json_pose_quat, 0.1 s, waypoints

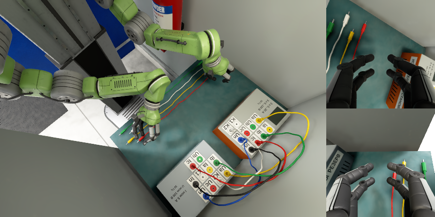R 399 -118 87, 24 -71 -66, -96 -10 -25, 28, tips 18 -22 147, 18 22 147, -18 21 147, -18 -21 147. L 482 305 120, 30 34 -89, 90 21 38, 27, tips 19 22 146, 18 -21 147, -18 -21 147, -18 21 147. Base. Camera 542 -99 746, -24 19 -95, 76 65 -6
{"right": {"position": [0.399, -0.118, 0.087], "rotation": [0.180, 0.641, -0.647, 0.372], "gripper": 0.028, "thumb": [0.018, -0.022, 0.147], "index": [0.018, 0.022, 0.147], "middle": [-0.018, 0.021, 0.147], "ring": [-0.018, -0.021, 0.147]}, "left": {"position": [0.482, 0.305, 0.120], "rotation": [0.015, 0.585, 0.777, 0.232], "gripper": 0.027, "thumb": [0.019, 0.022, 0.146], "index": [0.018, -0.021, 0.147], "middle": [-0.018, -0.021, 0.147], "ring": [-0.018, 0.021, 0.147]}, "base": [0.000, 0.000, 0.000]}

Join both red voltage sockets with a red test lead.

{"right": {"position": [0.386, -0.117, 0.074], "rotation": [0.248, 0.652, -0.603, 0.387], "gripper": 0.027, "index": [0.018, 0.021, 0.147]}, "left": {"position": [0.479, 0.308, 0.113], "rotation": [0.014, 0.589, 0.773, 0.234], "thumb": [0.019, 0.021, 0.146]}, "base": [0.001, 0.000, 0.000]}
